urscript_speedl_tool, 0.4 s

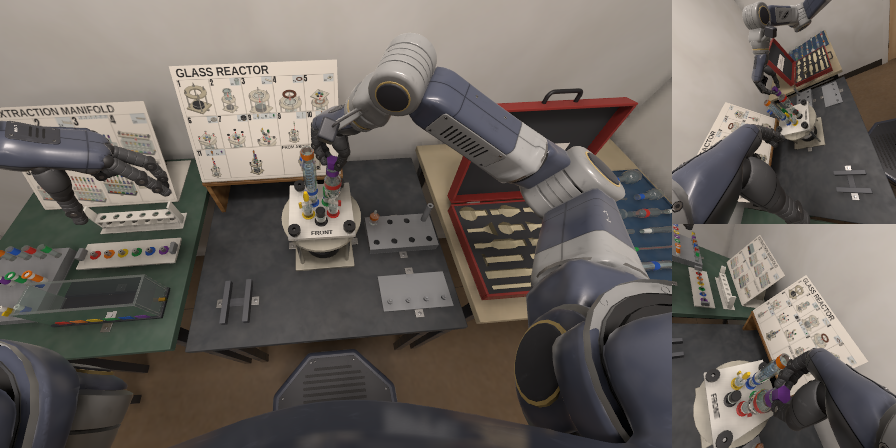R -8 379 392, 1 100 1, -70 0 71, 16, tips 15 30 124, 24 60 125, 6 62 125, -10 43 55, -22 42 51. L -322 314 240, 0 100 0, -86 0 -51, 96, tips 15 11 123, 24 -105 124, 6 -105 125, -10 -40 66, -22 -39 59. Base. Camera 718, 0 84 54, 100 0 0

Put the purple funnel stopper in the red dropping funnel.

speedl(in_tool([-0.001, 0.000, -0.040, 0.00, 0.00, 0.00]), a=5) # right
rq_move(202) # right
set_thumb([0.000, -0.012, 0.003]) # right
set_index([0.000, 0.006, -0.002]) # right
set_middle([0.000, 0.009, 0.004]) # right
set_ring([0.000, 0.000, 0.000]) # right
set_little([0.000, 0.000, 0.000]) # right
speedl(in_tool([0.000, 0.000, 0.000, 0.00, 0.00, 0.00]), a=5) # left
rq_move(0) # left
set_thumb([0.000, 0.000, 0.000]) # left
set_index([0.000, 0.000, 0.000]) # left
set_middle([0.000, 0.000, 0.000]) # left
set_ring([0.000, 0.000, 0.000]) # left
set_little([0.000, 0.000, 0.000]) # left
set_base([0.000, 0.000, 0.000])
